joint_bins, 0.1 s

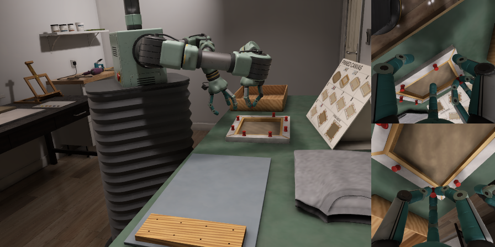R joints 76 21 -78 92 -144 120 58, 512 -70 89, 0 0 -100, -87 50 0, 7, tips 0 -11 146, 10 6 145, -10 6 145. L joints 89 9 -104 123 -149 100 138, 402 -34 84, 33 -8 -94, 60 78 15, 87, tips 0 52 147, 45 -26 146, -44 -25 147. Torso joints 375. Base. Camera -206 -1274 441, 29 91 -29, 94 -33 -8

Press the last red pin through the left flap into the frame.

125 127 127 126 127 125 129 0 128 128 128 128 128 128 128 128 128 128 128 128 128 128 128 128 157 128 128 128 128 128 128 128 128 128 128 128 128 128
